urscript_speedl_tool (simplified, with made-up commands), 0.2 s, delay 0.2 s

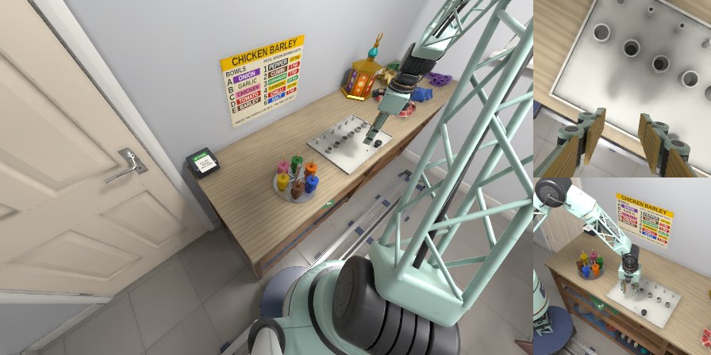R 511 598 676, -2 100 -1, 52 2 85, 52. Base. Camera 736, 0 81 58, 100 0 0

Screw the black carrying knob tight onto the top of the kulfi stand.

speedl(in_tool([-0.117, 0.178, 0.075, -0.02, 0.02, -0.23]), a=5)
rq_move(180)
set_base([0.000, 0.000, 0.00])
